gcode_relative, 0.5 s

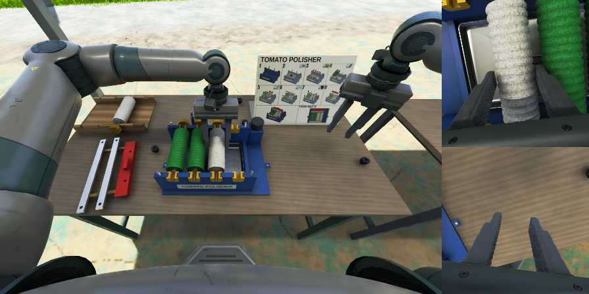R 489 -379 187, 0 0 -100, -46 -89 0, 42. L 494 12 108, -21 0 -98, 0 100 0, 60. Base. Head 0 52. Camera 131 -2 565, 61 0 -79, 0 -100 0

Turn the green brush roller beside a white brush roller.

T2 G91 G1 X16.1 Y28.5 Z84.4 A2.3 B-1.0 C11.0 S60.2
